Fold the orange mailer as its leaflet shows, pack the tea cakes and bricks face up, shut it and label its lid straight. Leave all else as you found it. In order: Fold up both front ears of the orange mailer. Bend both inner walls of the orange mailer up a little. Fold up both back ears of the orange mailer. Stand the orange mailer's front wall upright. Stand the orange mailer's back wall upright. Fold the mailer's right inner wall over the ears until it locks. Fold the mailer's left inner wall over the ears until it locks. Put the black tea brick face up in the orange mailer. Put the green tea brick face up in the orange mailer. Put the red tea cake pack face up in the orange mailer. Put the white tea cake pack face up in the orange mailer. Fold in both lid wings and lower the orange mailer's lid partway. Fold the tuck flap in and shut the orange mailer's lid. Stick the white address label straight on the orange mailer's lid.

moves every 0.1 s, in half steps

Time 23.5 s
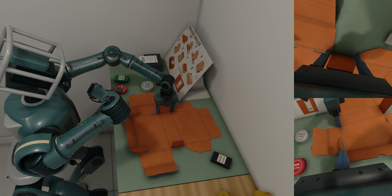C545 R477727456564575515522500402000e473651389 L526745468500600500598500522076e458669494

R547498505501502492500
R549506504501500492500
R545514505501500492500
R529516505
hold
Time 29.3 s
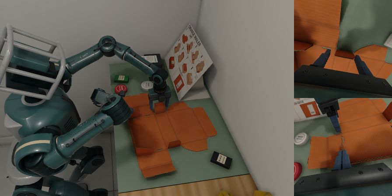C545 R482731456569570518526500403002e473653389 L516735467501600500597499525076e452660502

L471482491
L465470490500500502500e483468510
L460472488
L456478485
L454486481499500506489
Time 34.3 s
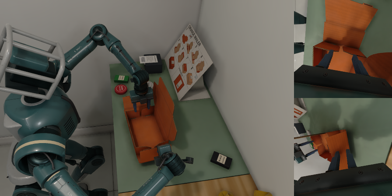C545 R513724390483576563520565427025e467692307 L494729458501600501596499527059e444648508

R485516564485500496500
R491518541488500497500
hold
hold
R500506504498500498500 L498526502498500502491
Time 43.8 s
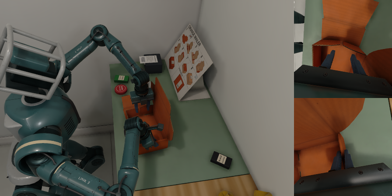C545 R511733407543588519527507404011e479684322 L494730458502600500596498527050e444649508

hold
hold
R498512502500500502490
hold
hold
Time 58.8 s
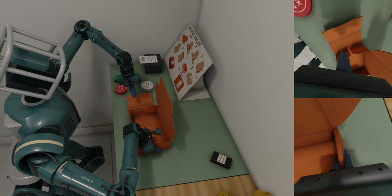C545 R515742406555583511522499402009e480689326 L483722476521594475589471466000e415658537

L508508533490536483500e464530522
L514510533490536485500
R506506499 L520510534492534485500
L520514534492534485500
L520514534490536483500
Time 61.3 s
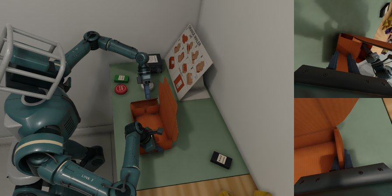C545 R517742406555583511521499402009e480688326 L502725472513578439516437424032e427671534

L506518469510500503500
L501512488
hold
hold
L502510482511496495500
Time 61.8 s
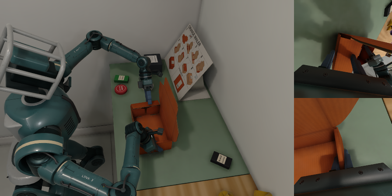C545 R517742406555583510521499402009e480688326 L503727467513581443517441421051e430670532

L504516465525490491492
L506516463533490488500
L505516477535490488492
L505518487535492488500
L503520492535492488496
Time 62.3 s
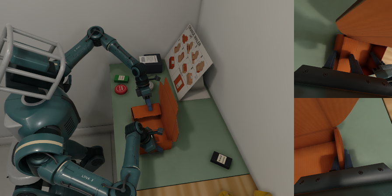C545 R517742406555583510521499402009e480688326 L504730461524590465519460410040e435659525

L504520496537494488500
L502522498537494490500e529470452
L502526500537496490500e531488456
L502530500535496488500e534504462
L500536502527498489500e529512470
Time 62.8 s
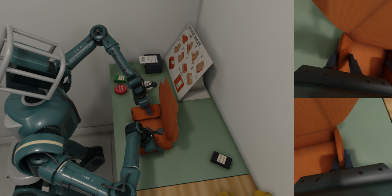C545 R517742406555583510521499402009e480688326 L505736460536593500520492402036e443652513

L499540508519500492500e522514479
L498532514510500497500e510516497
L496522519e501518510
L496512517502498500500e497514512
hold
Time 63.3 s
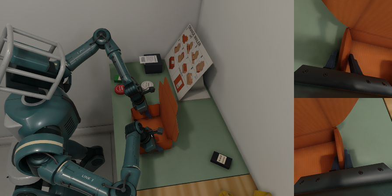C545 R517742407555583511521499402009e480688327 L504742462541591508520499402036e445656512

L499504508502498502464
hold
hold
hold
hold
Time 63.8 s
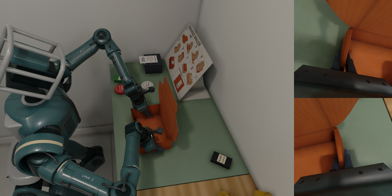C545 R517742407555582511521499402009e480688327 L504743463540591509521500402012e445656512

hold
hold
L500498496
hold
L502496496
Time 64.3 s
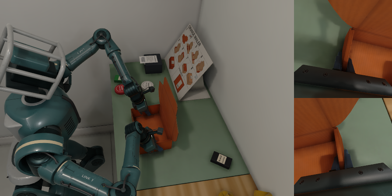C545 R517742407555583511521499402009e480688326 L504743463540591509521500402008e445656512

L502494496
hold
L500496496498500500500
hold
hold
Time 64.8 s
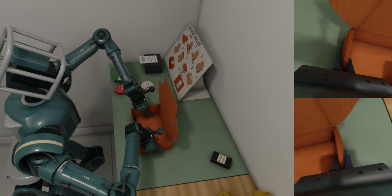C545 R517742407556582511521499402009e480688326 L504742463540591509521501402008e445656512

L502498496499500494508
L502498496502500486500e499514510
L504494498505500473500
L504492498506500467500e499518510
L506502497505502473500
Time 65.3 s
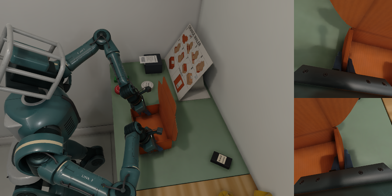C545 R517741407557581511521499402009e480688326 L504741463552585512521501402009e444658514

L504518496502502484508
L502530496
L500538496
L500538496
hold
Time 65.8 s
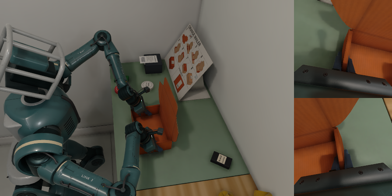C545 R516742406555583510521499402009e480688326 L505742463555582512521500402010e445660515

hold
L502502500500500500500
hold
hold
L502504500
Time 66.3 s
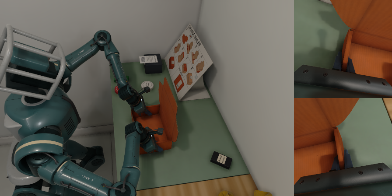C545 R517742406555583510521499402009e480688326 L505742463555583512521500402009e444660515

L502502500500500500500
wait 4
L500502500500500500500
hold
hold
hold
L502502500500500500510
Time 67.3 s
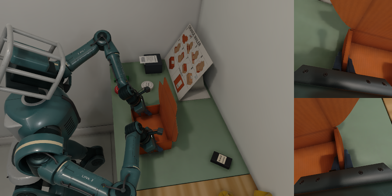C545 R517742406555583511521499402009e480688326 L505742463554583512521500402009e444660515

L502502500500500500504
hold
hold
hold
hold
hold
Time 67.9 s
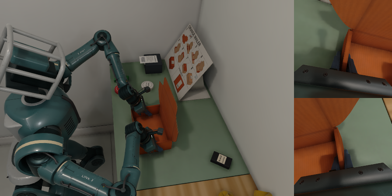C545 R517742406555583510521499402009e480688326 L505742463554583512521500402013e444660515

hold
hold
R506464499499500494511 L500474500501500492507
R504422500499500494540 L494444501501500492540
R501398490500502496540 L483418508500500500540e464452516
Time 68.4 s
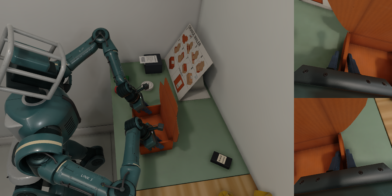C545 R517732406556582510521498402023e480684326 L504734463557581512520500402031e442657516

R497408472500506502540 L470412518499504510540e449446526
R493434440501512508540 L450432534499508522540
R488464415499518512540 L431460546498512530534
R486480401500522516533 L419474552496514537500
R486488397500522516500 L417478552494514537500
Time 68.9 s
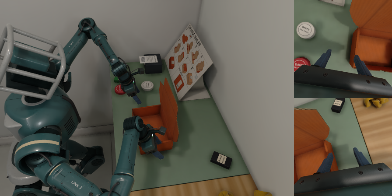C545 R515718387549587503507500400068e473677314 L488720474537593505511501401076e426649527

R486490397500522516500 L417480552494512537500
R486492395500522518500 L423482549496512535500
R486490395500522518500 L451490532499508522500
R486490397500522516500 L481498512
R486490397498522516500 L496502502500500504500
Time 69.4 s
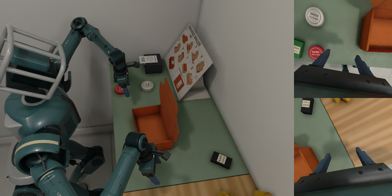C545 R511716359535594495487500401079e459677298 L475717482519598501504500400079e413653536

R485490403498520516500
R491494441499512510500
R497498478 L502500500
hold
hold
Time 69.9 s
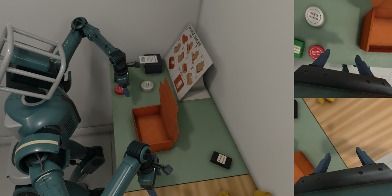C545 R509714349529595492480498402079e452678292 L475717482518598501504500400079e414652535

hold
B501496507
B504489519
B508480532
B510474543
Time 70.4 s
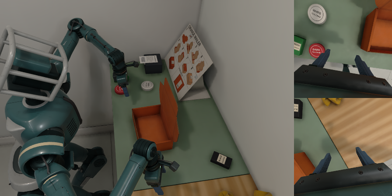C545 R516714352529595494486498401079e460678292 L473717482518598502511500401079e410653533

B512470550
B512468553
B512469552
B511472547
B509478538
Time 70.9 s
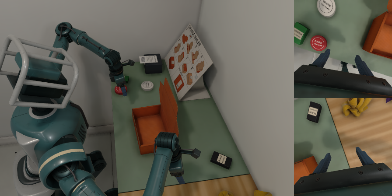C545 R535715363530595499504498400079e491678294 L469717483517598505529500404079e397653522

B506484528
B503492514
hold
hold
hold
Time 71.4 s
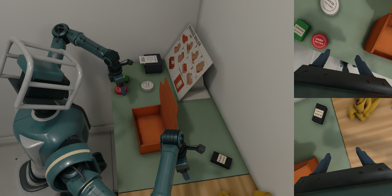C545 R538715366530595500508498400079e499678296 L468717484517598506532500405079e394653518

hold
hold
R542504513502514500500
R586508526504528500500
R605512534504534500500
R603510536504532498500
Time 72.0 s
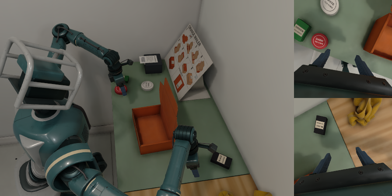C545 R552716370530595497492500400079e505678305 L468717484517598506532500405079e394652518

R601512541504532498500
R598518545504532498500
R591524554504532498500
R582530563504530498500
R579534569504528498500
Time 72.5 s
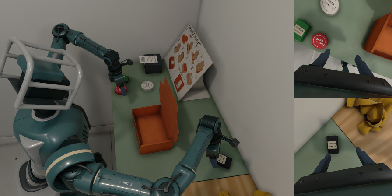C545 R576721383529595492464503407079e515679329 L468717484517598506532500405079e394652518

R572532568504526496500
R545520543504516498500
R516506516502506498500
hold
hold
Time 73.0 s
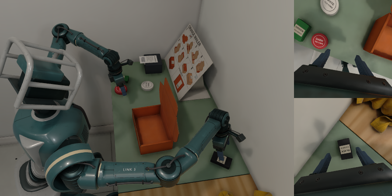C545 R586725393529595490453505412079e517680345 L468717484517598506532500405079e394652518

hold
hold
R502534496496502502500
R503568494493502505500
R503580494493502505500
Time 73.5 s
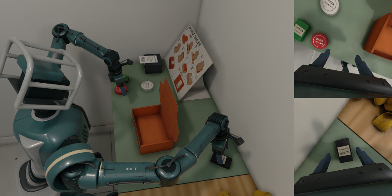C545 R587735392527595486452501412079e517683347 L468717484517598506532500405079e394653518

R504566498
R500550500498500500500
R500532500498500500469
R500516498
R500506500
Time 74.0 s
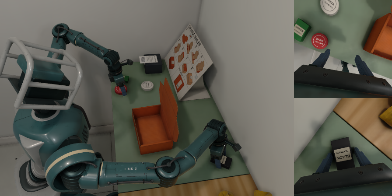C545 R587744391527595485452500412064e517688349 L468717484517598506532500405079e394653518

hold
R500498500
hold
hold
hold
R493456493500498498500
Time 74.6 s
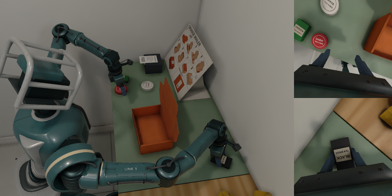C545 R587744391527595485452499412051e517688349 L468717484517598506532500405079e394653518

R482418482
R461414462502494500500
R443438444500490502500
R434452431500488502500
R427456430500488502500
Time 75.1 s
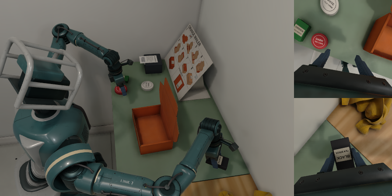C545 R574725379529595488459500409051e515681328 L468717484517598506532500405079e394653518

R422460433
R414464439
R408474454498506500500e466486429
R400480467500516500500
R393486478500524502500
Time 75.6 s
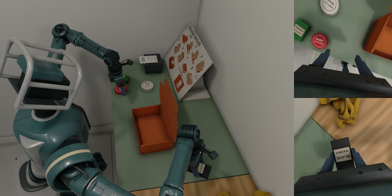C545 R553718367529595487456501410051e506678306 L468717484517598506532500405079e394653518

R389490485500528504500
R388492489500530502500
R391492497500532502500
R397492518500536502500e510478521
R411494547500538502500e526454547
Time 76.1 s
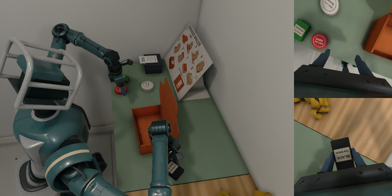C545 R522715366523595479431501428051e504676303 L468717484517598506532500405079e394652518

R428496575500538502500e536434580
R447498595500536502500e536426605
R457498602500536502500e527426614
R460498603500536502500e514426619
R462498603502534500500e506444618
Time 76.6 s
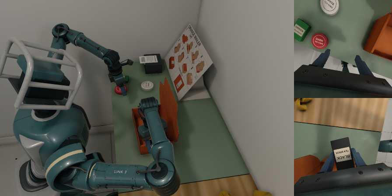C545 R509714391514595472411500455051e511658329 L468717484517598506532500405079e394653518

R462500605502534500500e503468616
R462506605502534500500
R465514601500530500500
R477536593500522502500
R489556576502512502500
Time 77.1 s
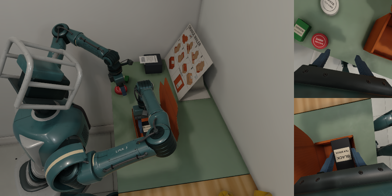C545 R501720417506595469402499479051e511655359 L468717484517598506532500405079e394652518

R495544545
R500516514
hold
hold
R500542502
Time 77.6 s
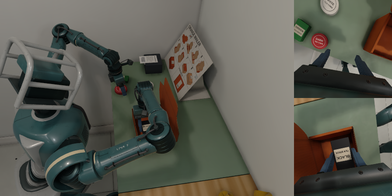C545 R501724421506595470402500480051e511658365 L468717484517598506532500405079e394652518

R500580502
R498590500
R496568500e503528512
R496548500
R498530500
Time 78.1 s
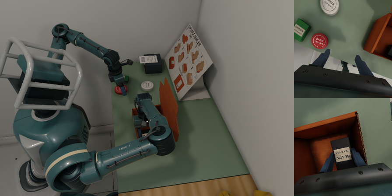C545 R500743421506595470402500480051e513667368 L468717484517598506532500405079e394653518

R500514500
R500504500
hold
hold
R500500500
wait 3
R500500500500500500510
R500502500500500500505
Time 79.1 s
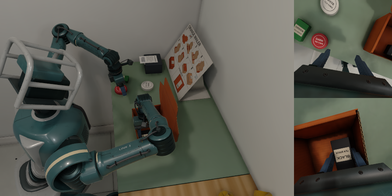C545 R500743421506595470402500480056e513668368 L468717484517598506532500405079e394653518

hold
hold
R500498500
R500492500
R500474500
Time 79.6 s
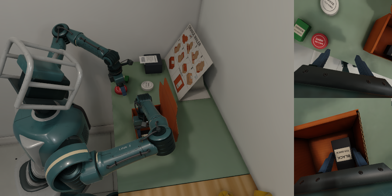C545 R500742421506595470402500480056e513668368 L468717484517598506532500405079e394653518

R500442500
R500416498502500500500
R498408498506500501500
R497416494512500503500
R495432489523500505500
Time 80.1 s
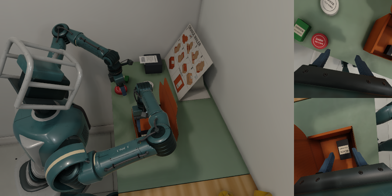C545 R500723420505597474402500480056e512658362 L468717484517598506532500405079e394653518

R494446485531500506500
R492452483537500508500
R494460487531500506500
R497478492517500504500
hold
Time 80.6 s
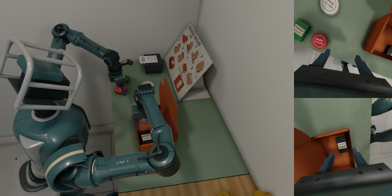C545 R498712417500600500402500480056e513657343 L468717484517598506532500405079e394653518

hold
hold
B499501498
R500500500 B496506490
B491514477
B486522463
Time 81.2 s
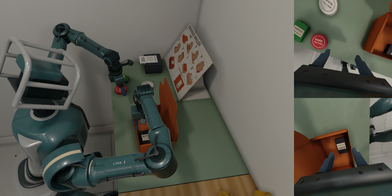C545 R496712415500600500401500483056e509657342 L468717483517598505529500404079e395653520

B482528453
B480532447
B479533445
B480532447
B481529452
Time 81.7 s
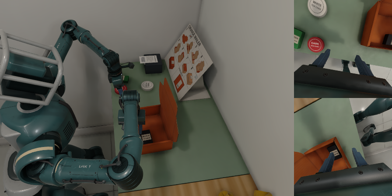C545 R483712407500600500400500502056e481657332 L468717479518598502511500401079e403653529

B485523461
B490515474
B496507488
hold
hold
